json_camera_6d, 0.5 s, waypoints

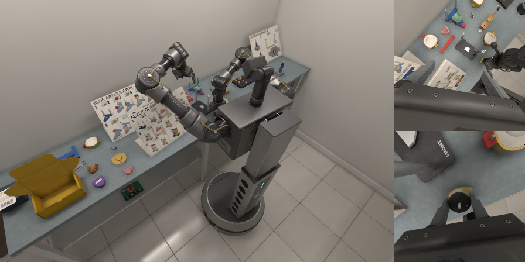R 148 -126 1505, 0 65 76, 92 -29 25, 49. L -70 -330 1282, 16 31 94, 92 29 -25, 110. Base. Camera 1102, 0 -65 -76
{"right": {"position": [0.148, -0.126, 1.505], "rotation": [-0.383, -0.703, 0.600, 0.924, -0.293, 0.246], "gripper": 0.049}, "left": {"position": [-0.070, -0.330, 1.282], "rotation": [0.353, -0.905, 0.238, 0.922, 0.293, -0.254], "gripper": 0.110}, "base": [0.000, 0.000, 0.000]}

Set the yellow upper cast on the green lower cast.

{"right": {"position": [0.152, -0.144, 1.487], "rotation": [-0.383, -0.703, 0.599, 0.924, -0.293, 0.247], "gripper": 0.039}, "left": {"position": [-0.070, -0.330, 1.282], "rotation": [0.351, -0.905, 0.239, 0.923, 0.291, -0.253], "gripper": 0.110}, "base": [0.000, 0.000, 0.000]}
